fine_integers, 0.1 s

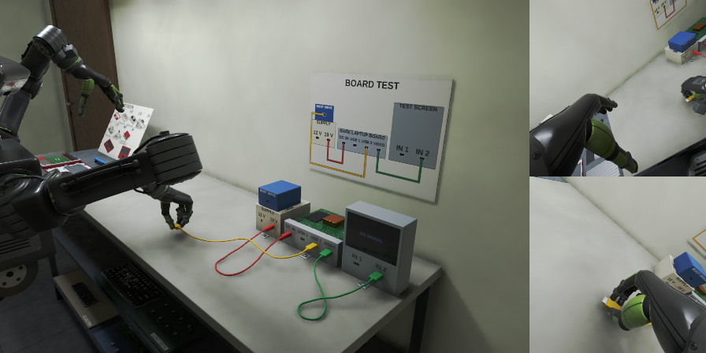R 426 -107 39, 2 5 -100, 99 10 2, 10, tips 17 33 124, 24 59 126, 5 58 124, -10 40 63, -20 39 55. L 333 133 359, 0 0 -100, -100 0 0, 96, tips 15 12 123, 21 -106 124, 4 -106 125, -13 -107 122, -28 -104 102. Base. Camera -61 -1048 521, 63 71 -31, 75 -67 0
42600,-10736,3911,-20908,-23179,-787,1049,1726,3269,12425,2396,5876,12561,471,5759,12438,-998,4007,6272,-2037,3851,5512,33266,13268,35904,22210,-22211,-28,9600,1503,1196,12309,2112,-10563,12424,401,-10617,12530,-1256,-10691,12154,-2816,-10435,10223,0,0,0

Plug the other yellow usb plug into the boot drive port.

43237,-12544,6113,-23155,-20996,-939,5,2113,6983,10611,2015,3928,11685,525,4180,11496,-1021,3982,6295,-1964,3843,5479,33245,13264,35909,22217,-22215,-12,9600,1503,1196,12309,2112,-10563,12424,401,-10617,12530,-1256,-10691,12154,-2816,-10435,10223,5,7,2
